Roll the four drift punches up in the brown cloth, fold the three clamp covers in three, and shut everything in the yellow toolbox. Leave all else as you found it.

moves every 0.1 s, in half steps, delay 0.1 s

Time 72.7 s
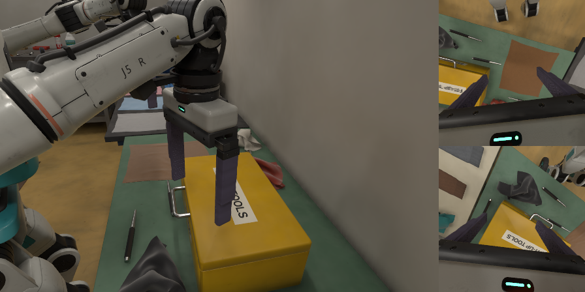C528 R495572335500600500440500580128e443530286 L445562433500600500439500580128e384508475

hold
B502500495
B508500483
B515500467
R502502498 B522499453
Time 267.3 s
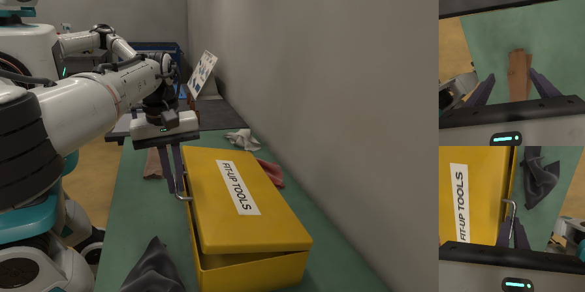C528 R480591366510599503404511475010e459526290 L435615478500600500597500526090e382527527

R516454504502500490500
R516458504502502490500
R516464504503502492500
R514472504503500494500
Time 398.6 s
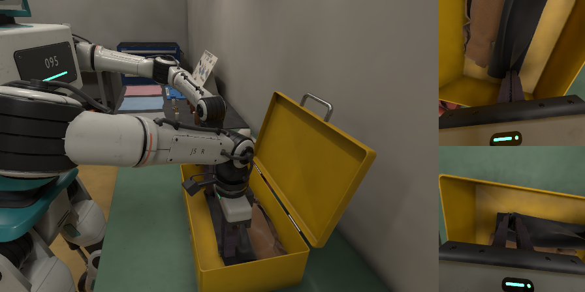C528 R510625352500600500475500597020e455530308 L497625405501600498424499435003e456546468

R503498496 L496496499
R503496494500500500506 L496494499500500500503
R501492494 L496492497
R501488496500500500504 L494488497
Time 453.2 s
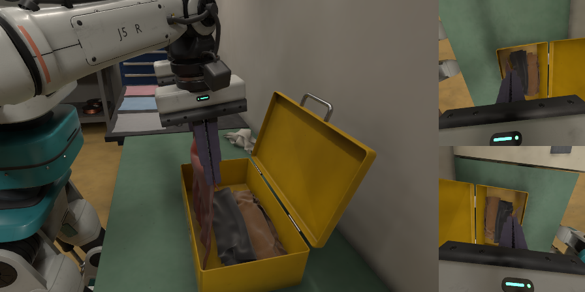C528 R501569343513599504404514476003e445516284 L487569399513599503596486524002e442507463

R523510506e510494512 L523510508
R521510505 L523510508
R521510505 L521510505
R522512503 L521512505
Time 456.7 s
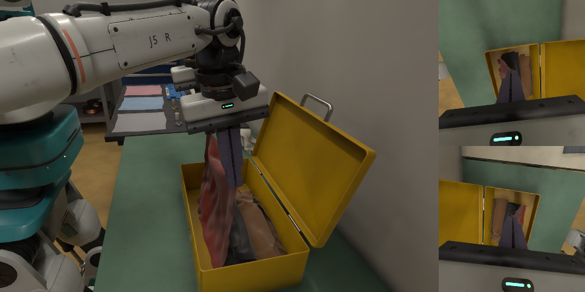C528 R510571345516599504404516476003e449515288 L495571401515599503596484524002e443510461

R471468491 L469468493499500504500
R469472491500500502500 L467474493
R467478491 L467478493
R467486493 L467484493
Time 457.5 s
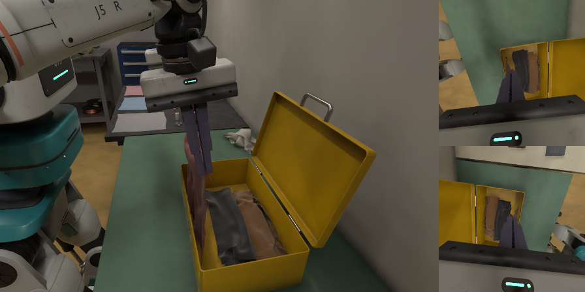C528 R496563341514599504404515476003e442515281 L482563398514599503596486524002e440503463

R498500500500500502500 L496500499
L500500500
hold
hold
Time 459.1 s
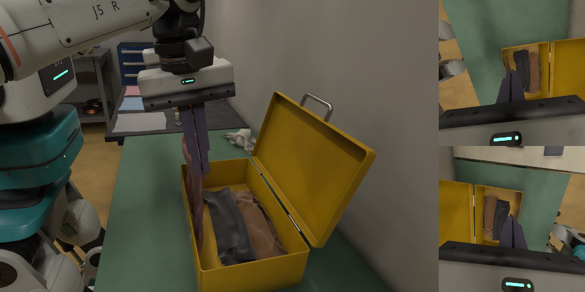C528 R496563341513599504404514476003e442515281 L481563398513599503596486524002e440503464

R500510500 L502510500
R504514501 L504514501
R506516501 L506516501
R510516502 L510516502
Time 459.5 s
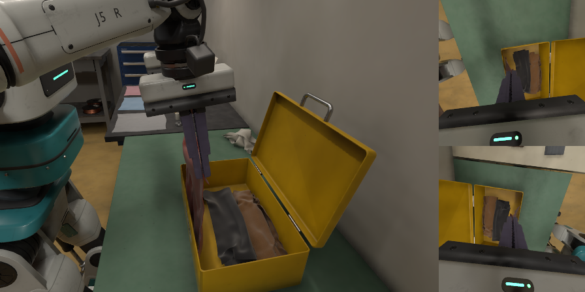C528 R496565341513599504404514476003e442515281 L482565398513599503596486524002e441504464

R514514504 L516514504
R517512505 L519512505
R521512505 L519512505
R521510505e510492512 L519510505
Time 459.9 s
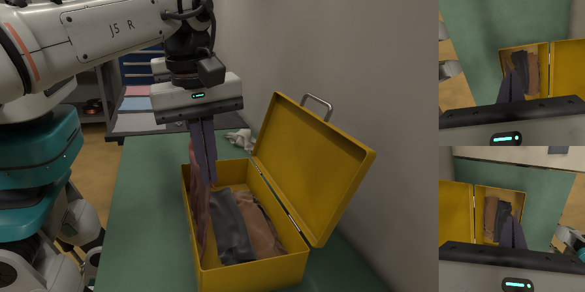C528 R500568342513599504404513476003e444516282 L485568399513599503596486524002e441506463

R521508505 L521508505
R521506505 L521508505
R521508505 L521508505
R521508505500500498500 L521508505e501500494
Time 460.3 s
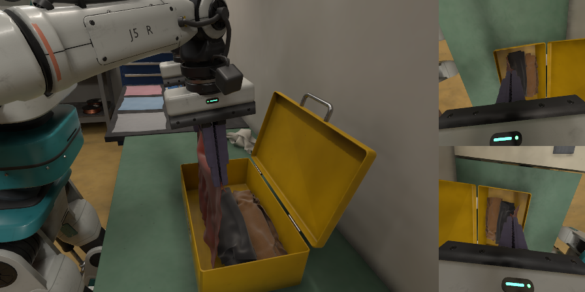C528 R504570343513599504404513476003e446515285 L490570400513599503596486524002e442508462

R519508505 L519508505
R519510505 L519508505
R519512505 L519512505
R519512505 L520514503
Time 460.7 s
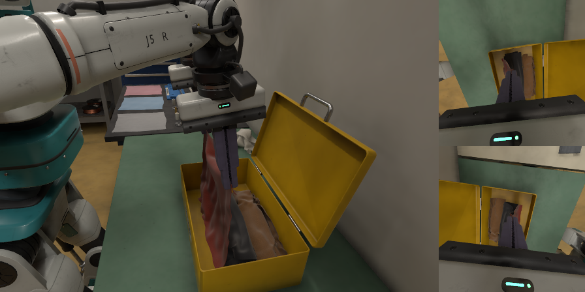C528 R509572344513599504404514476003e449515287 L494572401513599503596486524002e443509461

R517514505 L518514503500500498500
R516516504500500498500 L516514504
R516514504 L516516504500500498500
R517514505500500498500 L517516505500500498500
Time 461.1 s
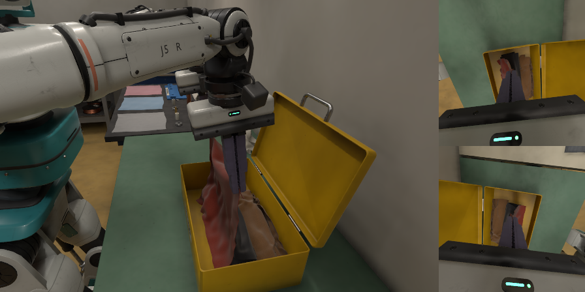C528 R513575345514599504404515476003e451516289 L498575402514599503596486524002e443512460

R518516503500500498500 L517516505500500498500
R516518502501500496500 L516516504500500498500
R516516504 L516516504501500496500
R514514504 L516514504
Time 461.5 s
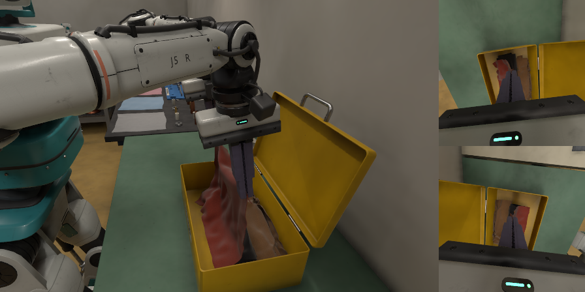C528 R516579346516599504404516476003e452517290 L502579403515599504596484524002e444514459

R514514504500500498500 L514514502
R510510502 L510510502
R506506501 L506506501500500498500
hold
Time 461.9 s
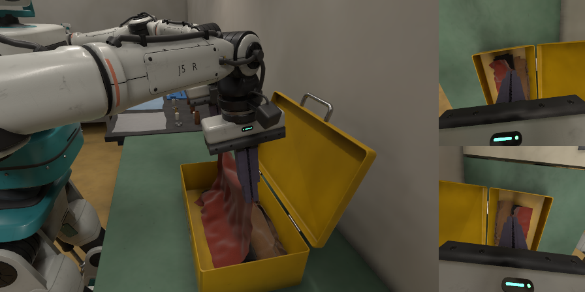C528 R519582347517598504404517476003e454518292 L505582404516599504596483524002e445516458

R502502500
hold
L500500500
hold
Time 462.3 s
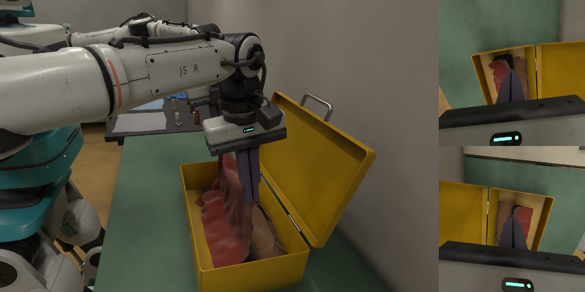C528 R519582347517598504404517476003e454519292 L505582404517598504595483524002e445516459

hold
hold
hold
L502502500
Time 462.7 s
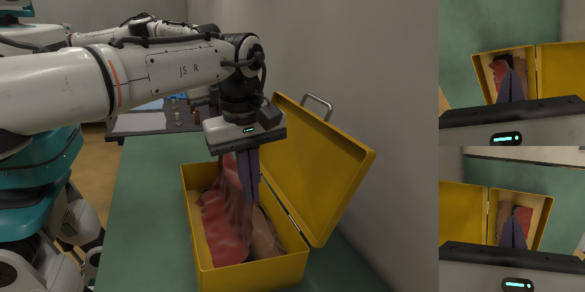C528 R519582347517598504404517476003e454519292 L505582404517598504595483524002e445516459

R504502501 L506504501
R510506504 L510506502
R514510504500500498500 L514508504502500498500
R516512504 L516512504
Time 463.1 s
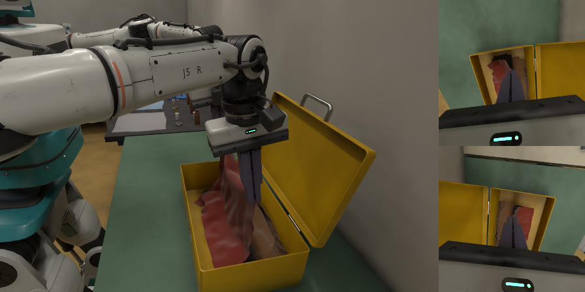C528 R521583347517598504404517476003e455519293 L506583404517598504595483524002e445517458

R514516504500500498500 L512516502500500498500
R510520502500500498500 L510520502
R504522501 L504522501
R498522500e498502498 L498522500
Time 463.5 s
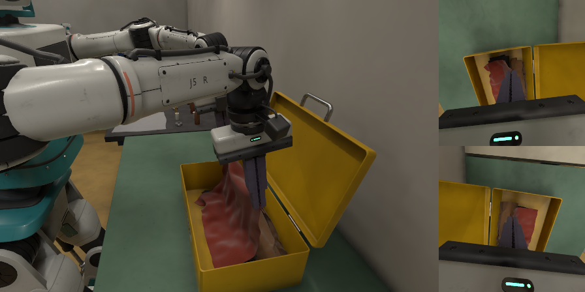C528 R523587348518598505405519476003e456520294 L509587405518598505595481524002e445519457

R492522499 L492520499e501502504
R488518498500500502500 L488520498500500502500e499500506
R483518495499500504500 L484518496497500504500
R481518495499498506500 L481518495497500506500
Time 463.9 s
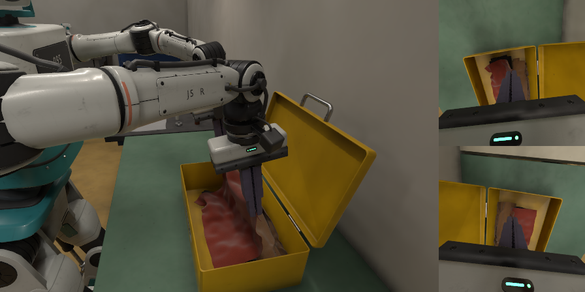C528 R521591348517598504405518476003e455521293 L507592404517598505595482524002e445521457

R481516495499498508500 L481516495499500506500
R481516495499500508500 L481516495499500508500
R481518495 L481518495
R481518495497500504500 L483518495499500506500
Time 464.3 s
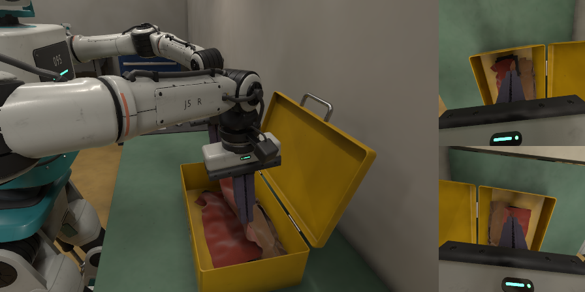C528 R517595347513599504404513476003e455523292 L503595403512599503596487524002e446523458

R483516495497500506500 L482516497499500506500
R483518495499500506500 L481516495499500506500
R482518497499500506500 L483518495499500504500
R483518495499500506500 L483518495499500504500
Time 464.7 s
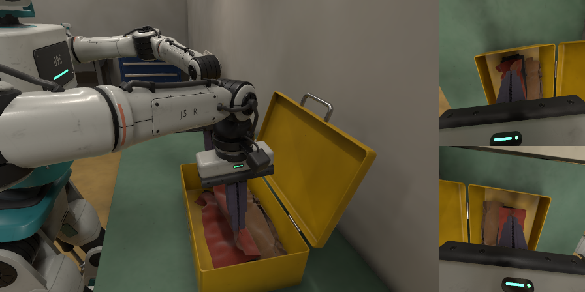C528 R513599345509600502403509476003e454524291 L499599402509600503597491525002e446525459

R483518495499500506500 L483518495497500506500
R483518495499500504500 L483518495497500506500
R484516496499500504500 L484516498499500504500
R486514496499500504500 L486514498499500504500
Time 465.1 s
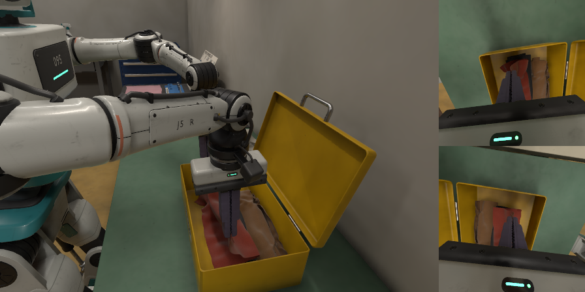C528 R509603344505600502403506476003e454525290 L495603401505600501597495525002e446527460

R488512498 L488512496
R492508499500500502500 L492508497500500502500
hold
hold
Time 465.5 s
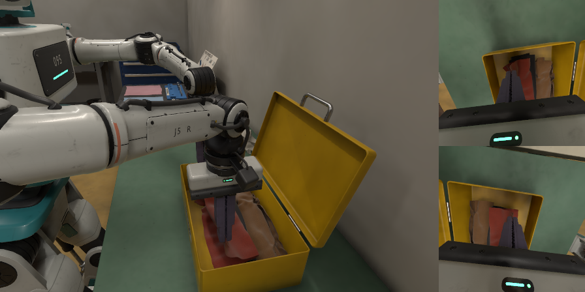C528 R507605344503600501403504476003e453526289 L493605401504600501597496525002e446528460

R500500500
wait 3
R500498500
R498494500 L498496500
R498492500 L496494499
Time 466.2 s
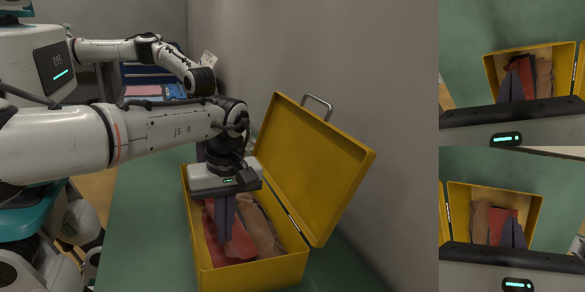C528 R507605344503600501403504476003e453526289 L493605401503600501597496525002e446529460

R498490500 L496492499
R496488499 L496492499
R496486499 L496490499
R496486499 L496490499
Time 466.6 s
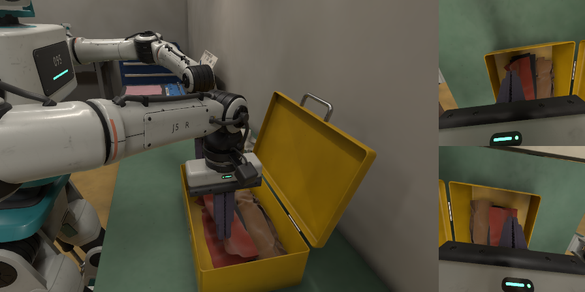C528 R506603344504600501403504476003e453526289 L492604401504600501597496525002e446528461

R494488497 L496490499
R496488497e498488500 L498492500e498488500
R498488500 L498492500
R498490502 L496494499
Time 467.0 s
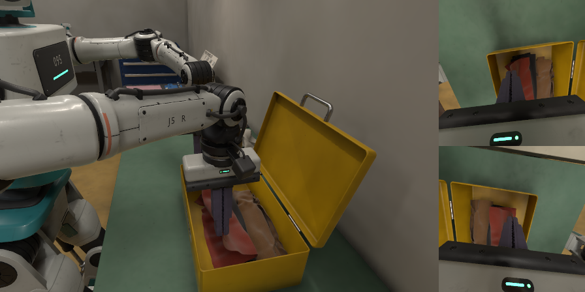C528 R505600343504600501403504476003e452524288 L491602401504600501597496525002e446526461

R498494500 L498496500
L498498500
hold
hold
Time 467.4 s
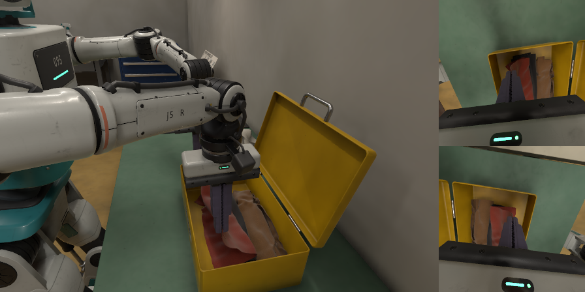C528 R505599343503600501403504476003e451523288 L490601400504600501597496525002e446525461

hold
hold
hold
hold
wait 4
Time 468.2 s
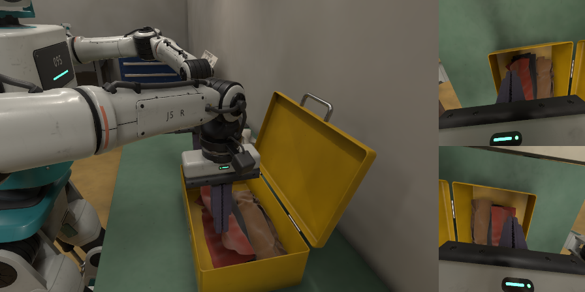C528 R505599343503600501403504476003e452523288 L491601400504600501597496525002e446525461

hold
R500502500 L500502500
R500506500498500502500 L498506500500500502500
R502510502 L496512499
R502512502 L494516499
R502514500 L494518501500500502500
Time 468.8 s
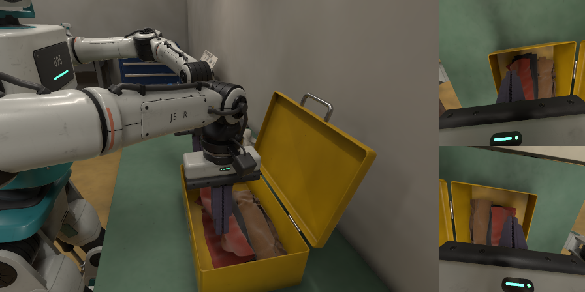C528 R505600344503600500403503475003e452524289 L490603400503600501597497525002e446526461

R502514502500500502500 L496518501
R504516503 L498520502
R504518503 L500520502
R502520502 L500518502
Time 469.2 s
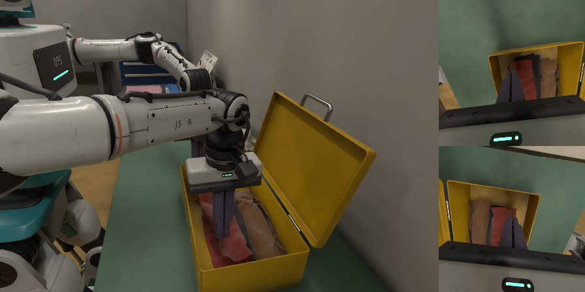C528 R506604344502600500403502475003e453525290 L489607401502600501597498525002e446528462

R502520502 L500518500
R504518501 L502518500
R506518501 L504516503
R508518503 L506514503
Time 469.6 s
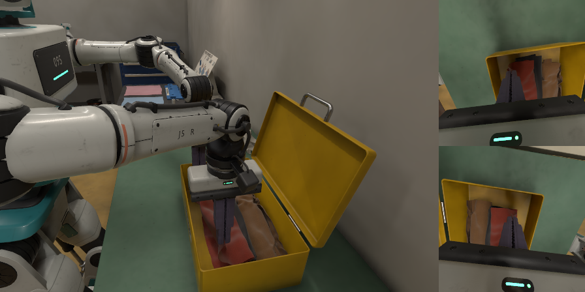C528 R507608344502600500403502476003e454527291 L489611401502600501597498525002e446531462

R509516505 L508512503
R511514506500500498500 L508512501
R514514504 L510512502500500498500
R514514504502500498500 L512512504
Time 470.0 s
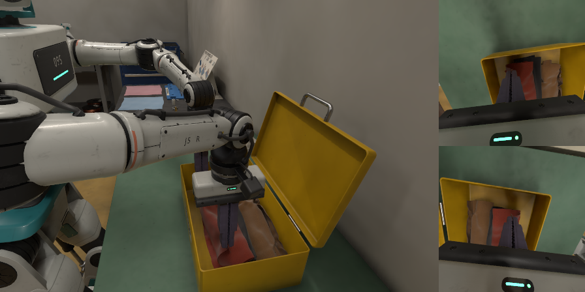C528 R509612346502600500403502475003e456528293 L491614401502600501597498525002e446533461

R516514504 L512510504
R515514506500500498500 L512510504500500498500
R515512506 L510512504
R514512504500500498500 L510512504
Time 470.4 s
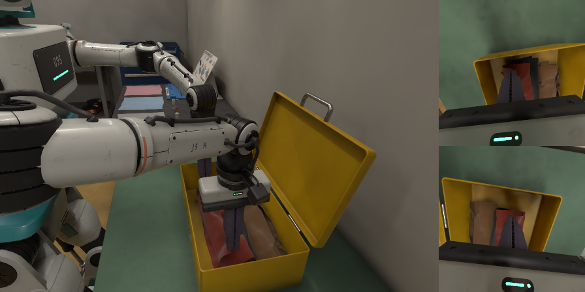C528 R512615347503600501403503476003e457530295 L494616402503600501597496525002e447534460

R514514504 L510510504500500498500
R514512504500500498500 L510508504
R514508504 L510508504
R510506502500500498500 L508506501
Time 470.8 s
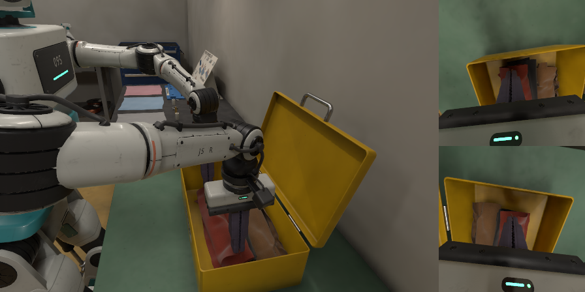C528 R515618348504600501403504476003e459531297 L496618403504600501597495525002e446536460

R506506501 L506504501500500498500
R504504501
hold
hold
